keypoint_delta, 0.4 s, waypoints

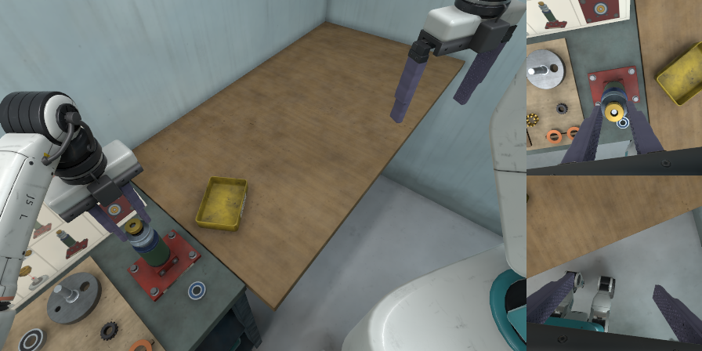R 290 342 428, 0 100 0, 95 0 31, 128. L -275 464 264, 0 100 -1, 67 0 74, 40. Base. Camera 658, -4 78 63, 100 6 0

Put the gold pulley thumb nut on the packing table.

R500500500 L500500500474500471527500530 B500500500
